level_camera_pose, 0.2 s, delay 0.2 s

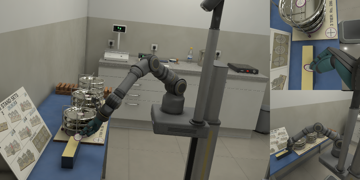R -190 583 1148, -76 45 -46, 17 83 54, 0, tips 13 34 104, 15 43 105, 5 37 55. Base. Camera 1511, 3 29 96, 99 -10 0
R453646537424545454517583554000t500500500i500500500m500500500 B500500500

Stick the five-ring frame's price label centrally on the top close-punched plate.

R455630561425561475530566568000t501508497i501491496m500500499
